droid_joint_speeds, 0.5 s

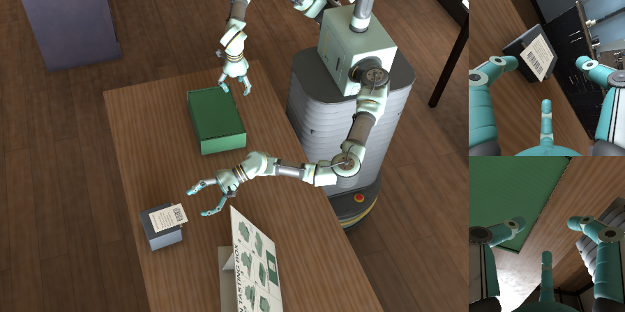R joints 125 9 -120 88 -75 87 40, 479 -18 178, -7 0 -100, -100 4 7, 66, tips 0 -41 146, 35 20 147, -35 20 146. L joints 77 55 -84 87 30 -47 -94, 745 397 130, 94 9 -34, 34 3 94, 89, tips 0 53 147, 45 -26 146, -45 -26 147. Torso joints 247. Base. Camera 906 1322 1586, -18 -58 -80, -96 29 1

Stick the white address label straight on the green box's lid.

[0.00, 0.00, 0.00, 0.00, 0.00, 0.00, 0.00, 0.54, 0.000, 0.000, 0.000, 0.000, 0.000, 0.000, 0.000, 0.000, 0.000, -0.11, -0.03, 0.05, -0.05, -0.21, 0.06, 0.10, 0.68, 0.000, -0.041, 0.000, -0.034, 0.019, -0.002, 0.036, 0.019, 0.000, 0.000, 0.000, 0.000, 0.000]
